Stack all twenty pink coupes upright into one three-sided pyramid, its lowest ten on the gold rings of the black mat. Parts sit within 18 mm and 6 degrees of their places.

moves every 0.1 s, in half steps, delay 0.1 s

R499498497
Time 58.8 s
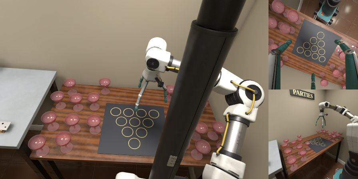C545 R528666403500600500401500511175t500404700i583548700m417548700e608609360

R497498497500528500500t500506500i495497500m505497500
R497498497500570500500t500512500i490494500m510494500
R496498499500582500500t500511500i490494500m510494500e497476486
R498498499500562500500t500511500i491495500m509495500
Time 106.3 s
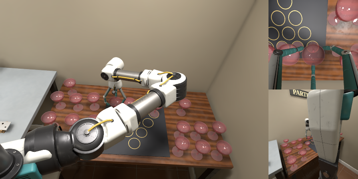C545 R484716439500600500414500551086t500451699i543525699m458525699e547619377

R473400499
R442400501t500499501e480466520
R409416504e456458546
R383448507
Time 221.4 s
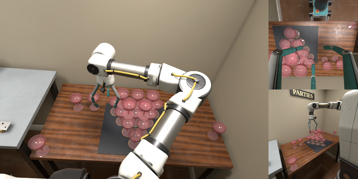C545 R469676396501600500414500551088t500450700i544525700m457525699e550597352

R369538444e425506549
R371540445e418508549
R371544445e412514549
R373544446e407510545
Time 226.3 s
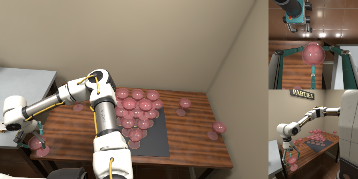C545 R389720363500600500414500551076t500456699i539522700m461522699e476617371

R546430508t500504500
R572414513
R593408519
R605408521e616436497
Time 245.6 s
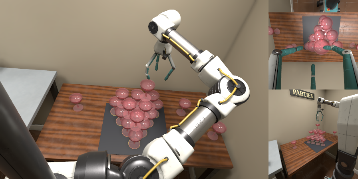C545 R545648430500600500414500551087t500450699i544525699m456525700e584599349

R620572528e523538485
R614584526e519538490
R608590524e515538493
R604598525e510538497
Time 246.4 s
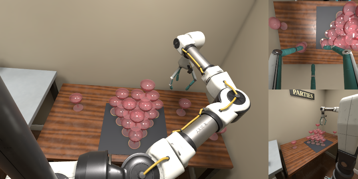C545 R583679440500600500414500551087t500450699i544525699m456525700e588611347

R582614519
R576616519
R567612516
R552596510e478538532
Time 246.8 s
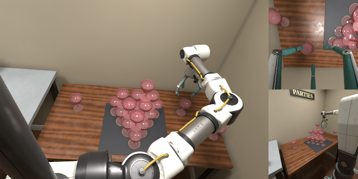C545 R596698443500600500414500551087t500450699i544525699m456525700e586618351

R536576507e479530529
R520548503
R508526501
hold
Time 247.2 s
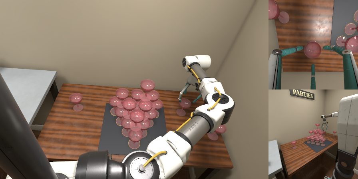C545 R601708445500600500414500551087t500450699i544525699m456525700e584622353

R499502497500500500500
hold
hold
hold
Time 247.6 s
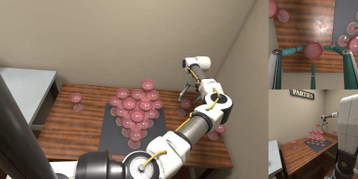C545 R601709445500600500414500551087t500450699i544525699m456525700e584622354

hold
hold
hold
R498494495
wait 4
R495518496
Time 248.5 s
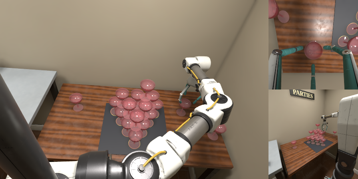C545 R601709445500600500414500551087t500450699i544525699m456525700e584622354

R496538494
R496552494
R498550495
R497540497
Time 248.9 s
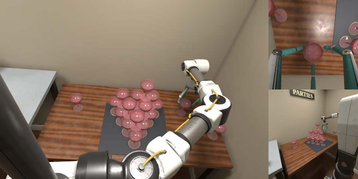C545 R601716444500600500414500551087t500450699i544525699m456525700e583625354

R497526497
R497514497
hold
hold
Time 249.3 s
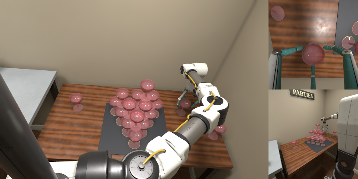C545 R601720444500600500414500551087t500450699i544525699m456525700e583627355

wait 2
Rt500505501i496498500m505498500
hold
Rt500505500i496498500m504498500
Rt500504500i496498500m504498500
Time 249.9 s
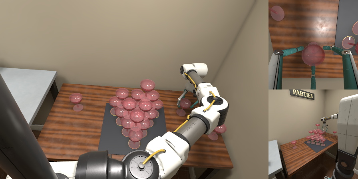C545 R601720444500600500414500551079t500455700i540523700m460523700e583627355

Rt500504499i495497499m505497499
Rt500504499i495497499m506496499
R497484497
R495460496
R489428496m505497500e503474497
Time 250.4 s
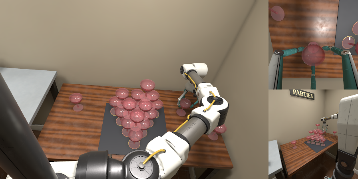C545 R601718444500600500414500551076t500456699i539522699m462522699e583626354

R479396493e509456488
R469372491
R461360490
R453358489
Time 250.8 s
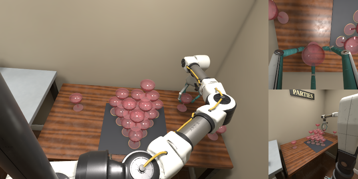C545 R597698444500600500414500551076t500456699i539522699m462522700e586618351

R447362487
R442364485
R436366483e496456499
R430368483e492454497
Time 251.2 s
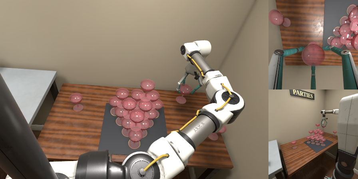C545 R588677442500600500414500551076t500456699i539522699m462522700e587612349

R426370482e489452500
R419374482
R416378480
R409382480
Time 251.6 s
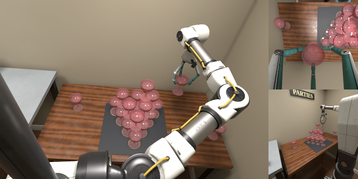C545 R577659439500600500414500551076t500456699i539522699m462522700e586604348

R406386479
R400392477e476458515
R394400477e471452515
R386408474e469452514
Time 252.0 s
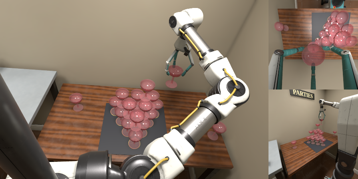C545 R559640436500600500414500551076t500456699i539522699m462522700e582597350

R380416474e464440511
R373430474e464444512
R368442472e463452514
R364460470e463466519
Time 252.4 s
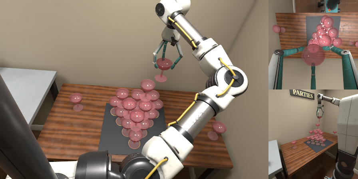C545 R539630432501600500414500551076t500456699i539522699m462522700e576588352

R360478471e463472521
R362496471
R364514470
R382524473
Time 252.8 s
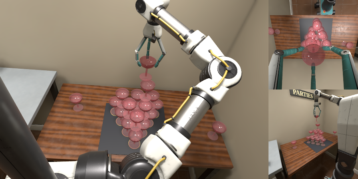C545 R520629428501600500414501551076t500456699i539522699m462522700e570583356

R406528479
R435524485
R459514490
R477506492
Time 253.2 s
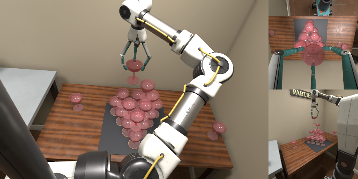C545 R508634426501600500414501551076t500456699i539522699m462522700e566584359

hold
hold
R497498497
hold
hold
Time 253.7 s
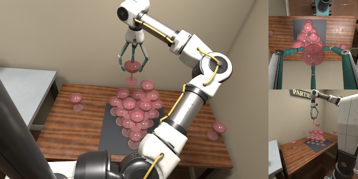C545 R507634425500600500414500551076t500456699i539522699m462522700e566584359

hold
hold
R499498497
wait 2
R497518497e508506496
R497544497e514516497
R499578497e518532502
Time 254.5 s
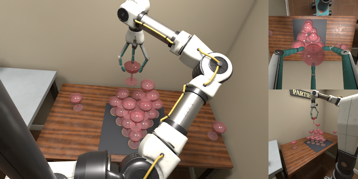C545 R507638425500600500414500551076t500456699i539522699m462522700e567584359

R499606497e525546502
R499614497e524550504
R497612497e522550504
R497590497e518542502
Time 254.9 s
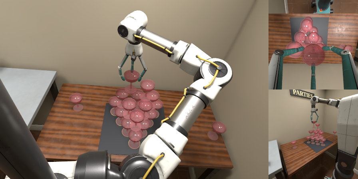C545 R507654425500600500414500551076t500456699i539522699m462522700e570591360

R497568497e511532504
R497544497
R497524497
hold
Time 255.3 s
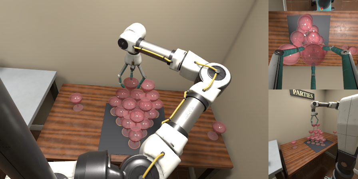C545 R507664425500600500414500551076t500456699i539522699m462522700e571595360

R499502497
Rt500503500i497497500m505497499
hold
hold
R497498497t500502500i498499500m502499500
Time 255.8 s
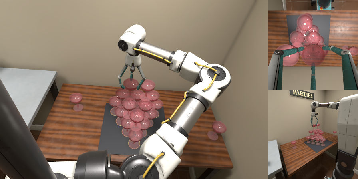C545 R507665425500600500414500551076t500456699i539522699m462522699e571596360

Rt500501500i499500500m499500500
R497500497t500499500i500501500m499501500
R499498497t500498500i501501500m498501500
R498492499t500498500i502501500m498501500
R498482499t500497500i503502500m497501500
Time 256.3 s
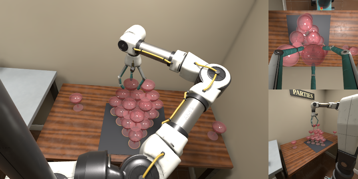C545 R507665425500600500414500551081t500454699i541523700m460523700e572596361

R497468497t500496500i503502500m496502500
R495452496
R487422500t500498500
R473402503i501501500e473460505
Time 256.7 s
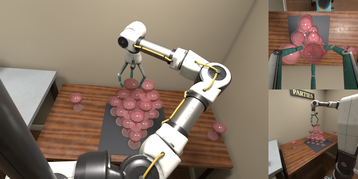C545 R506658425500600500414500551087t500450699i543524699m456525700e571593360

R436418511e448456522
R401452515e426466541
R377498522e415484552
R368530525e411502557
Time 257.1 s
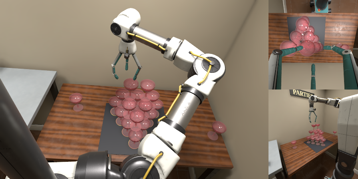C545 R494649428500600500414500551088t500450699i544525699m456525700e560587366

R370552523e412512555
R375564523e413522554
R377572522e414528550
R380578521e413534547
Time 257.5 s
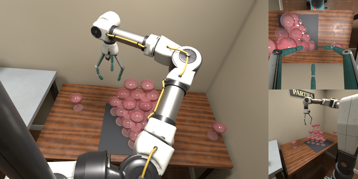C545 R474658432501600499414501551088t500450699i544525699m456525700e545589375

R382580521e410538544
R384584520e407542541
R386586521e404548538
R389590519e403554533
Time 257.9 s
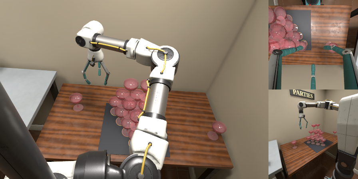C545 R453674436501600499414501551088t500450699i544525699m456525700e529595382

R391592520e401556528
R393594519e398560523
R394594517e395564520
R396598518e394570511
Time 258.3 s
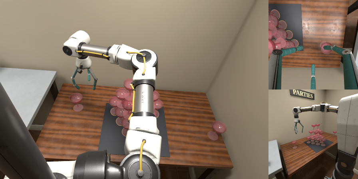C545 R436689440501600499414501551088t500450699i544525699m456525700e512604386

R403598516e394568504
R412596515
R428582512
R446564508
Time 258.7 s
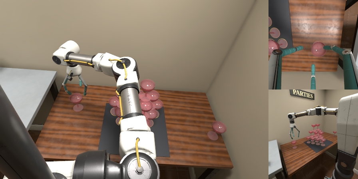C545 R422704442501600499414501551088t500450699i544525699m456525700e495615386

R469542504
R483524500
hold
hold
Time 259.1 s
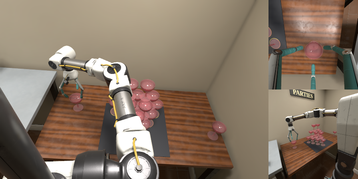C545 R419709443500600500414500551088t500450699i544525699m456525700e490619385

hold
hold
R497520497
R497540497
R497554497
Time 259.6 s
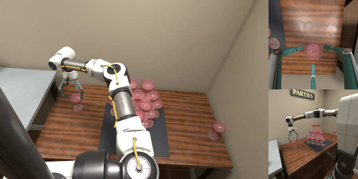C545 R419711443500600500414500551088t500450699i544525699m456525700e489621385

R496550499502500501500
R497540497
R499526497
R499516496
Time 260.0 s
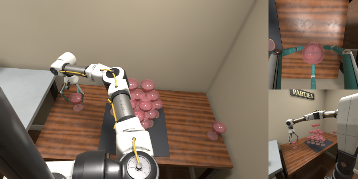C545 R419719443500600500414500551088t500450699i544525699m456525700e489625385

hold
hold
R499498497
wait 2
Rt500505500i496498500m504498500
hold
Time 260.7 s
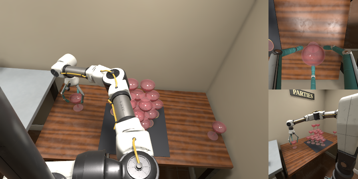C545 R419720443500600500414500551086t500451699i543525699m457525700e489626385

Rt500505500i496497500m504498500
Rt500504500i496497500m504497500
Rt500503500
Rt500504499i495497499m505497499
R499484497e494490500
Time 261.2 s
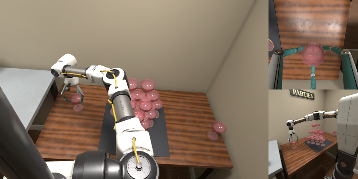C545 R419720443500600500414500551077t500456699i539522699m461522700e489626385

R501462496t500503500e499474502
R508430495
R523400489
R538378484
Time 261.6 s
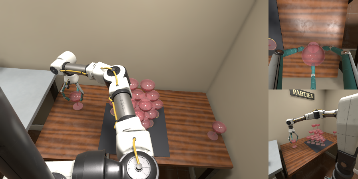C545 R421709442500600501414500551076t500456699i539522699m461522699e492620386

R551368478e571422504
R558366474e573418499
R563368472e577420494
R566372471e576426489
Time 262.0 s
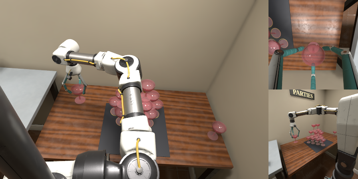C545 R429691439500600501414499551076t500456699i539522699m461522699e505607386

R571374468e578430485
R576378466498500499500e580432480
R579380465
R583386464
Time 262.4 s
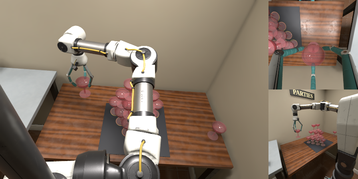C545 R441671435500600501414499551076t500456699i539522699m461522699e519595383

R586388463
R590392462e585452465
R593396459e584452460
R598400457e586456456
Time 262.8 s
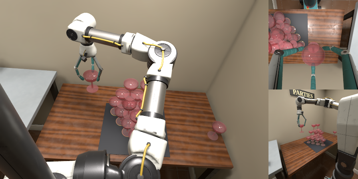C545 R458652428499600501414499551076t500456699i539522699m461522699e533586377

R603406456e590464452
R607414456e590472450
R612422453e594480447
R616432450e595488443
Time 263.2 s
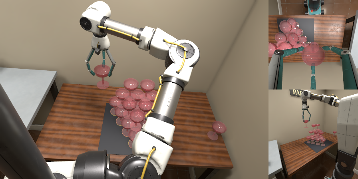C545 R473640422499600501414499551076t500456699i539522699m461522699e548581369

R621442448e599496438
R625454447e600506436
R628466446e601516432
R628480446e599526432
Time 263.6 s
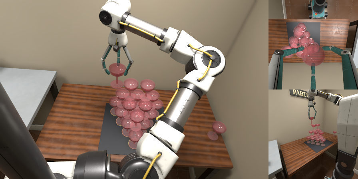C545 R496632414499600501414499551076t500456699i539522699m461522699e564581359

R625496447e596532428
R611506453
R588512462
R561510471
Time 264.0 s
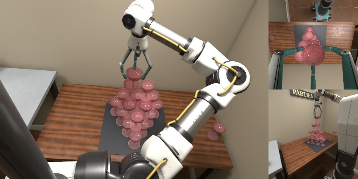C545 R514633407499600501414499551076t500456699i539522699m461522699e578586348

R537506481
R517502489
hold
hold
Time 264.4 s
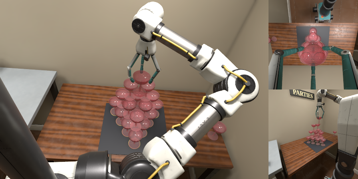C545 R518634405500600500414500551076t500456699i539522699m461522699e582588346

hold
R499518497
R499544497
R499580497t500504499i497497500
R499606497e523546495
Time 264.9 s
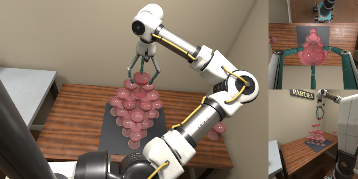C545 R518638405500600500414500551076t500456699i539522699m461522699e583591346

R497616497e524548494
R497610497e522544493
R497592497
R497570497
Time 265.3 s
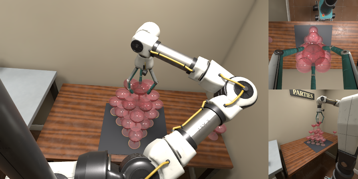C545 R518658405500600500414500551076t500456699i539522699m462522699e586597345

R497544497
R497524497
Rt500503500i495497499m503497500
hold
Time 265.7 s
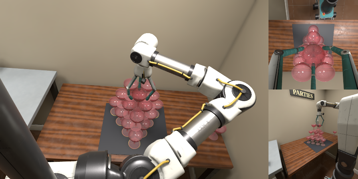C545 R518665405500600500414500551076t500456699i539522699m462522699e587600345

hold
R499498497
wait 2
R497498497t500502500i498499500m502499500
Rt500499500i500500501m499500500
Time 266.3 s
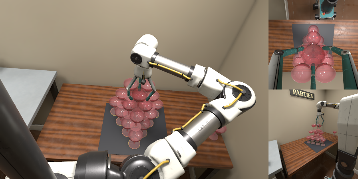C545 R518665405500600500414500551076t500456699i539522699m461522699e587600345

R497500497i501500500
R499498497t500498500i501501500m498501500
R499492497t500498500i502501499
R499482497t500497500i503502500m497502500
R496468499t500496500i503502500m497502500
